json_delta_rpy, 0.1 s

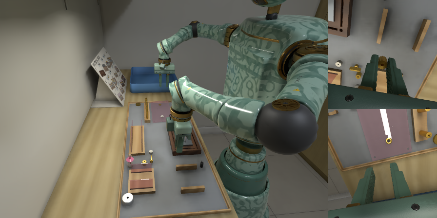R 398 -334 139, 0 0 -100, 100 -1 0, 27. L 406 198 128, 0 0 -100, 1 100 0, 15. Base. Camera 528 704 570, -11 -86 -49, -99 11 3

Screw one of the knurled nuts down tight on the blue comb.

{"left": {"position": {"x": -9.4, "y": -20.9, "z": 0.2}, "grip": 0.06}}
